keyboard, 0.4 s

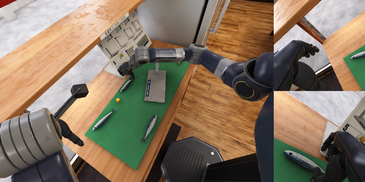R -128 621 522, -4 100 -6, -81 0 58, 26, tips 16 19 106, 16 75 108, 6 43 74, -10 40 66, -21 39 60. L -251 370 115, 0 100 0, 86 0 -52, 96, tips 15 12 123, 21 -106 124, 4 -106 125, -13 -107 122, -28 -104 102. Base. Camera 695, -9 83 56, 99 10 0

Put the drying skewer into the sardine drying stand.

R> f22 x1
